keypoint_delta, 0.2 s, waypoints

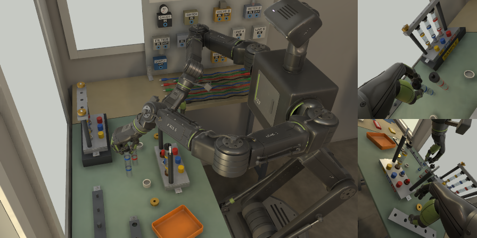R -18 861 1053, -3 100 -3, -73 -4 -69, 51, tips 14 14 124, 24 79 125, 7 80 126, -10 41 66, -21 39 59. L -186 832 860, -4 100 0, 99 4 -12, 14, tips 15 -31 124, 24 -60 125, 7 -61 124, -10 -42 56, -22 -42 51. Base. Camera 959, 0 63 78, 100 0 0

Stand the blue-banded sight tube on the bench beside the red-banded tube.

R500500500504500503497500497t500499500i500500500m500500500r500500500l500500500 L500500500495500500504500499t500501500i500500500m500500500r500501501l500500500 B500500500
